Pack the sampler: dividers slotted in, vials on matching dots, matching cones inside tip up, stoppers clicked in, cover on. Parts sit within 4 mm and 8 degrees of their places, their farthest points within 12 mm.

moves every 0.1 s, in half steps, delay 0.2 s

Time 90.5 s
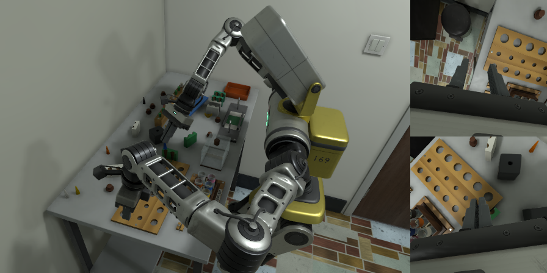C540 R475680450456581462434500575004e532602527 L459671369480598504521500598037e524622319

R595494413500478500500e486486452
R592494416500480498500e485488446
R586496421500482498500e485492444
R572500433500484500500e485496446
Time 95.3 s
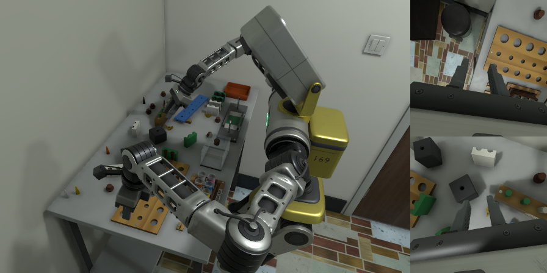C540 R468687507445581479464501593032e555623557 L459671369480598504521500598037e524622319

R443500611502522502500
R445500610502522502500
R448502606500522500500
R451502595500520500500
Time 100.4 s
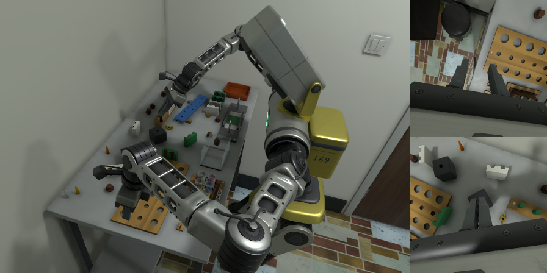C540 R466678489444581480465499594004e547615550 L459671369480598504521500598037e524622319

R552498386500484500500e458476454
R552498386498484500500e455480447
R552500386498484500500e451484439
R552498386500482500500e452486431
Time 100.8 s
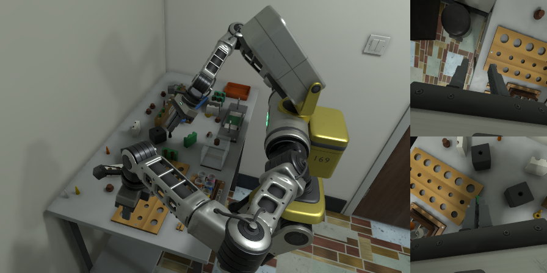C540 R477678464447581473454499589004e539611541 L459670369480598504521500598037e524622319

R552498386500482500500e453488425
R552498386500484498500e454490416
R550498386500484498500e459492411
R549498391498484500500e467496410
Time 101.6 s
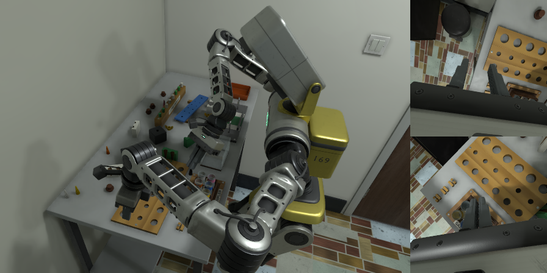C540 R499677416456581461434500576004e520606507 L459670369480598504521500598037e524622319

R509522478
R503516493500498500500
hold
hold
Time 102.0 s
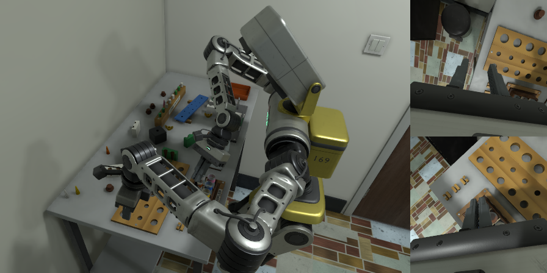C540 R503681408457581459431500572004e518609497 L459671369480598504521500598037e524622319

hold
R498510500
R498522500
R498530500
R500532500e493514493
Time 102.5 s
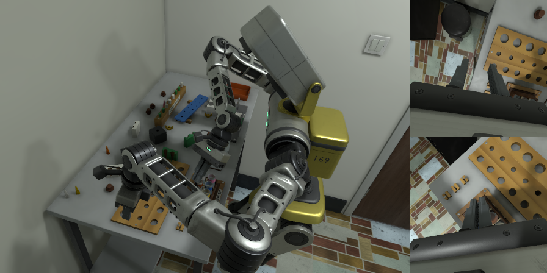C540 R503682408457581459431500572004e517610497 L459671369480598504521500598037e524622319

R502530500
R502524500
R500514500
hold
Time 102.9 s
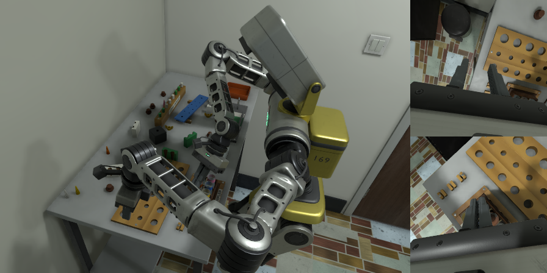C540 R503689408458581459431500572004e515613495 L459670369480598504521500598037e524622319

hold
hold
R500500500500500500528
hold
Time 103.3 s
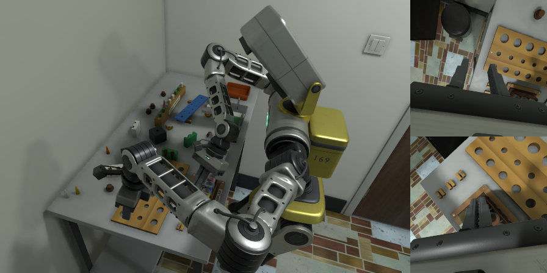C540 R503691408457581459431500572004e515615495 L459671369480598504521500598037e524622319

hold
hold
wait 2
R494482523502506498500
R486470551505512495500
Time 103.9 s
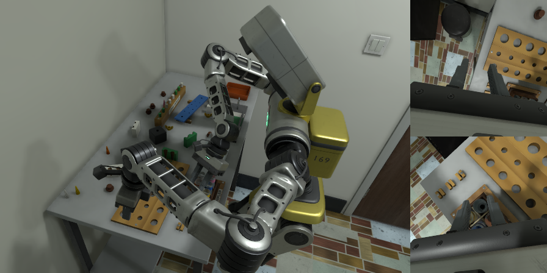C540 R503691408457581459431500572032e515615495 L459671369480598504521500598037e524622319

R477476581507518493500e522466559
R470492602508520489500e525478577
R467500617508524489500e530484584
R466502625508524489500
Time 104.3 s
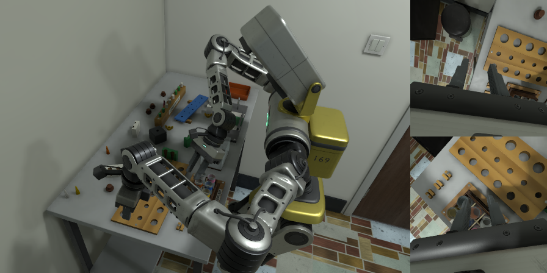C540 R499686421457584467439500579032e518610503 L459671369480598504521500598037e524622319

R466502625508524487500
R466502625508526487500
R464500626508526487500e546498571
R464502626508526485500e547500565
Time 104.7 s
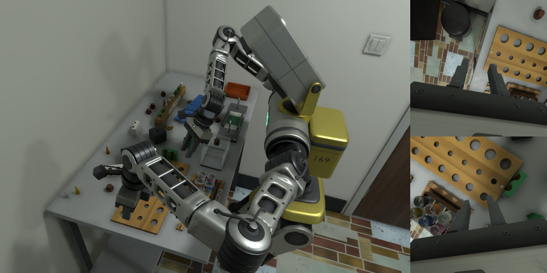C540 R492687448461590479454501589032e525608522 L459671369480598504521500598037e524622319

R466502623506526485500e544510560
R466502623506524487500e543514554
R466500623506524487500e538514544
R466500623504524485500e532516537
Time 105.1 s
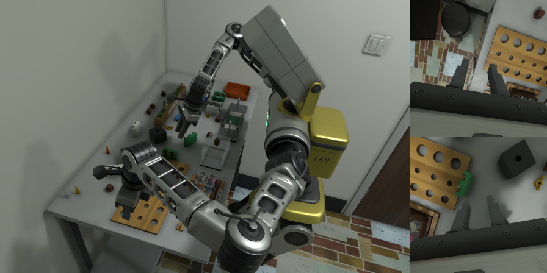C540 R484687476468594490472501596032e536609537 L459671369480598504521500598037e524622319

R466502623504524485500e527516530
R466504623504526485500e520518523
R465502621502526486500e510518514
R467502621502524486500e504518510
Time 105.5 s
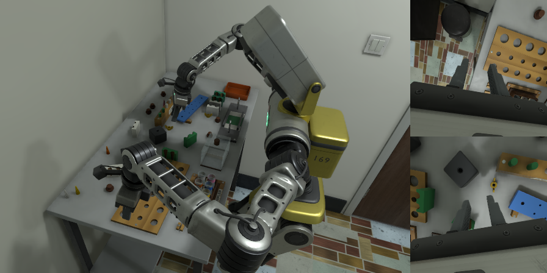C540 R476687503477597497490500599032e543613546 L459671369480598504521500598037e524622319

R467502621502524486500e494518503
R465500619500524486500e483520495
R466502615500522488500e473518486
R469504608500522488500e466524479
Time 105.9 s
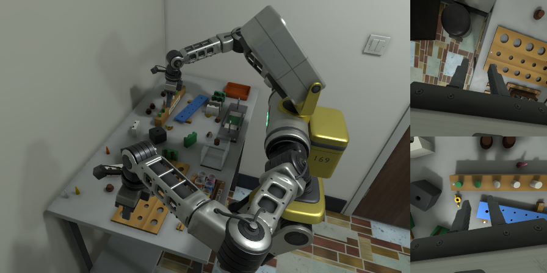C540 R469688529488599501508500600032e544617548 L459670369480598504521500598037e524622319

R474510591500520490500
R479520570499516492500
R487526543499510494500
R493526521501508496500
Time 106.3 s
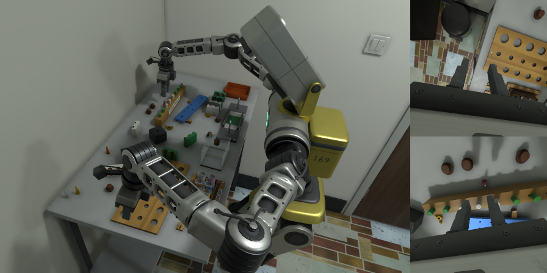C540 R463689551498600500523500597032e537623545 L459671369480598504521500598037e524622319

R497516509
hold
hold
hold
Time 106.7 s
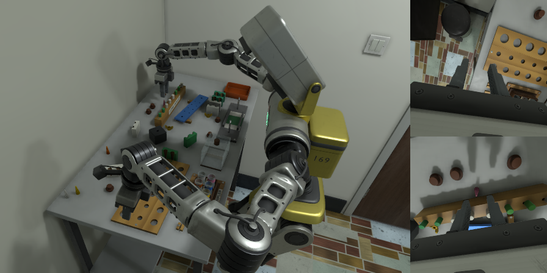C540 R462694555500600500528500596032e532628541 L459671369480598504521500598037e524622319

R497520496500500500484
R495538493
R497540492 L500500500
R499528496
R500516500
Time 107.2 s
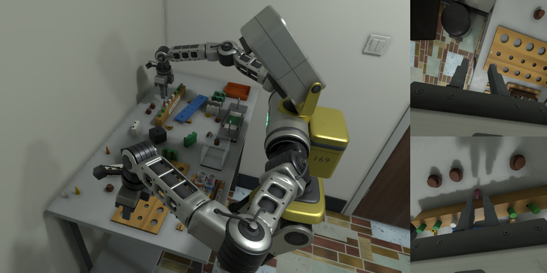C540 R462698554500600500528500596016e531630541 L459671369480598504521500598037e524622319

hold
hold
hold
R500500500498500500497
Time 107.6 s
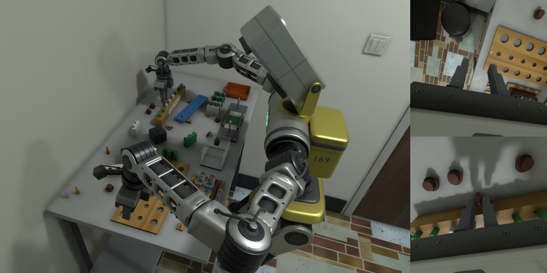C540 R461702554500600500528500596016e531632540 L459670369480598504521500598037e524622319

R500500500498500500496
R502500500500500500500
R500500500500500500497
hold
R500500500500500500497
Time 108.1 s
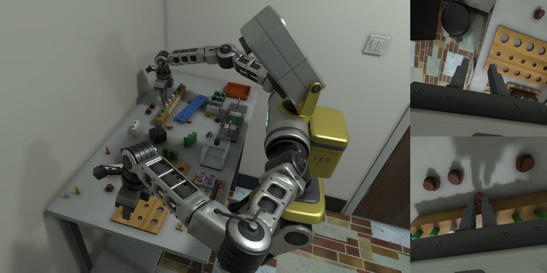C540 R461702554500600500528500596012e531632540 L459670369480598504521500598037e524622319

hold
hold
hold
hold
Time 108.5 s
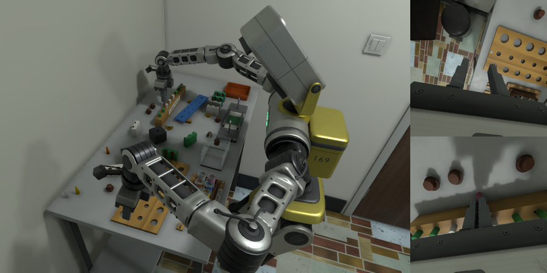C540 R461702554500600500528500596003e531632540 L459670369480598504521500598037e524622319

R500472500
R502442498
R506420487
R513412469
R523414443
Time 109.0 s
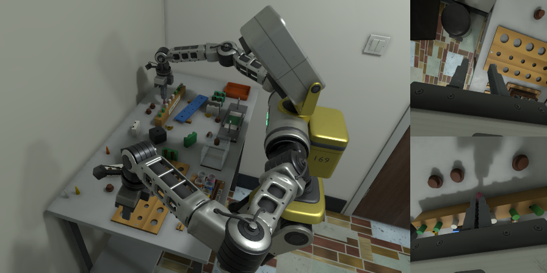C540 R461696554500600500528500596003e532629541 L459671369480598504521500598037e524622319

R535428417e539438514
R544448398
R549466389
R548484387
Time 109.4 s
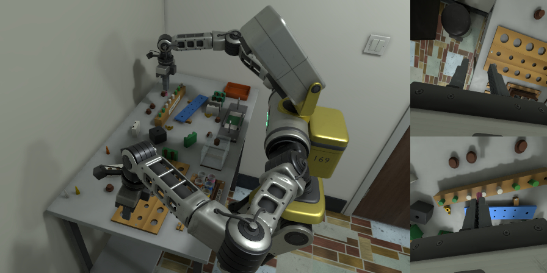C540 R466678542500600500528500596003e538617544 L459671369480598504521500598037e524622319

R548494385
R550498382
R550500382
R550500382e487470472
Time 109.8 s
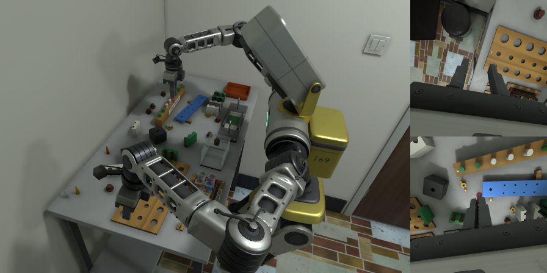C540 R477673518500600500528500596003e543610545 L459670369480598504521500598037e524622319

R550500382
R550500384
R550502384
R550500384
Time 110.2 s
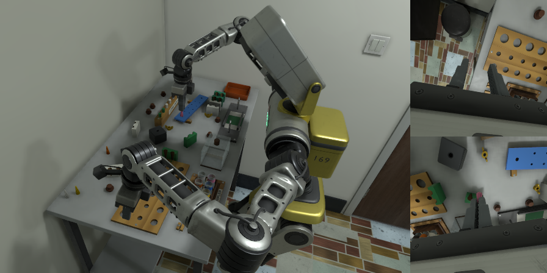C540 R488673492500600500528500596003e541604539 L459670369480598504521500598037e524622319

R550500384
R550500384e469472422
R550500384
R550500384
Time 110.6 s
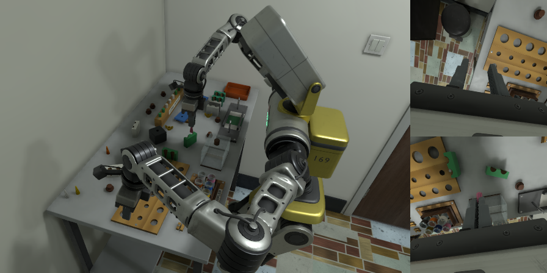C540 R499673467500600500528500596003e534598527 L459670369480598504521500598037e524622319

R548500385
R547502389
R542508400
R532524424
